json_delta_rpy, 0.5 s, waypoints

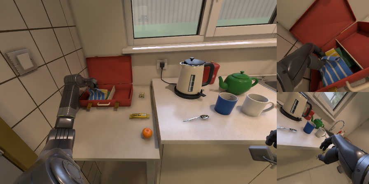R 485 -80 1023, 42 5 -91, 90 10 42, 20, tips 15 29 124, 23 64 125, 6 65 125, -10 40 66, -21 39 60. L 398 790 949, 25 19 -95, -75 -59 -31, 0, tips 15 -41 122, 24 -55 125, 5 -54 124, -10 -43 56, -22 -42 51. Base. Head 43 28. Camera 102 64 1354, 60 59 -53, 67 -74 -6

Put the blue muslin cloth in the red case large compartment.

{"right": {"position": {"x": -0.1, "y": -0.1, "z": 0.1}, "rotation": {"roll": 0.1, "pitch": 0.0, "yaw": 0.0}, "thumb": {"thumb_x": 0.0, "thumb_y": 0.1, "thumb_z": -0.3}, "index": {"index_x": 0.0, "index_y": 0.0, "index_z": 0.1}, "middle": {"middle_x": 0.0, "middle_y": -0.1, "middle_z": 0.2}, "ring": {"ring_x": -0.1, "ring_y": 0.1, "ring_z": -0.1}, "little": {"little_x": 0.2, "little_y": 0.0, "little_z": 0.2}}, "left": {"position": {"x": 3.7, "y": 4.1, "z": -2.2}, "rotation": {"roll": 0.3, "pitch": -0.4, "yaw": -0.3}, "thumb": {"thumb_x": 1.7, "thumb_y": -11.4, "thumb_z": -4.4}, "index": {"index_x": -1.7, "index_y": 7.6, "index_z": -2.9}, "middle": {"middle_x": 0.5, "middle_y": 4.4, "middle_z": -2.4}, "ring": {"ring_x": -0.2, "ring_y": -0.2, "ring_z": -0.1}, "little": {"little_x": 0.6, "little_y": 0.8, "little_z": 0.8}}, "head": {"pan": -0.1, "tilt": 0.1}}
